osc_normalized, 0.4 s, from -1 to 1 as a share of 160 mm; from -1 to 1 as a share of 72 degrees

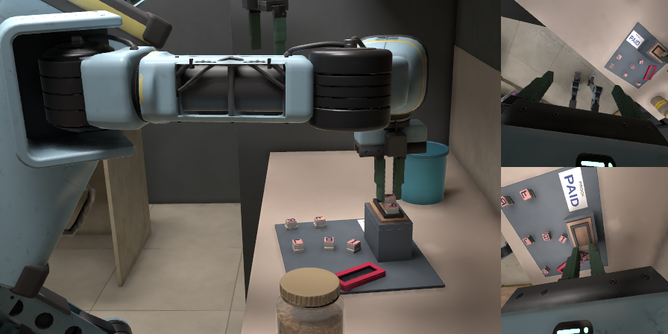R 568 -208 114, 1 0 -100, 95 -31 1, 17. L 486 111 335, 0 0 -100, 0 -100 0, 110. Base. Camera -14 -1075 509, 34 89 -32, 93 -37 -4

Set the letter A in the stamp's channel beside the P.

[-0.003, -0.001, -0.068, 0.000, 0.000, 0.000, 0.49, 0.000, 0.000, 0.000, 0.000, 0.000, 0.000, -1.00, 0.000, 0.000, 0.000]
